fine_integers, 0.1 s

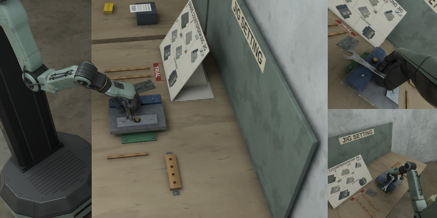R 503 189 71, 4 6 -100, 54 84 7, 24, tips 19 35 148, 31 78 150, 9 79 150, -14 49 79. Base. Camera 1446 -551 1223, -50 51 -70, 71 70 0
50327,18925,7081,8856,29907,1011,2436,1910,3485,14841,3104,7800,15042,868,7861,15025,-1367,4877,7877,0,0,0

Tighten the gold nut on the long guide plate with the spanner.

50328,18856,7082,8753,29995,970,2398,1892,3509,14840,3095,7819,15032,870,7866,15004,-1371,4886,7900,5,0,0
